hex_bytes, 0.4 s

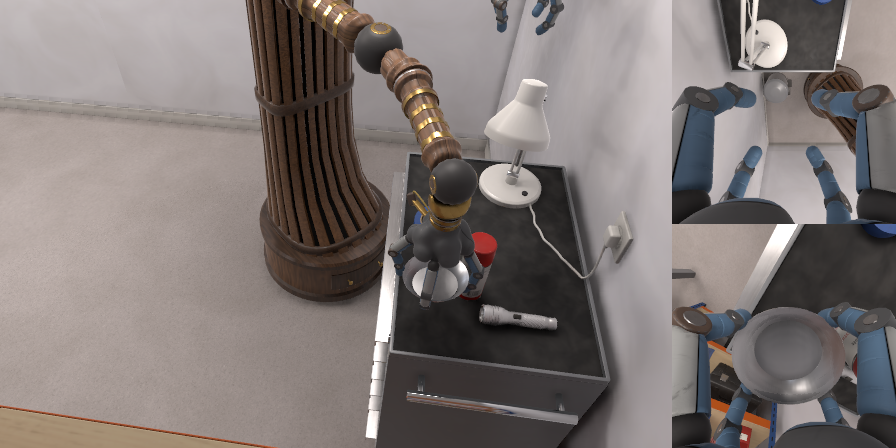R 204 926 692, 0 100 1, 95 0 -32, 118, tips 0 -68 180, 67 0 179, 0 69 179, -68 0 179. L 434 599 1212, 0 100 0, -80 0 -60, 101, tips 0 60 179, 60 0 179, 0 -60 179, -61 0 179. Camera 2005, 0 74 68, 100 0 0

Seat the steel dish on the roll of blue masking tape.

8EA5B28307CA81690C7938008008008008008008008008008008008007FE8007FF8008008007A1800800800800800800800800800800800800
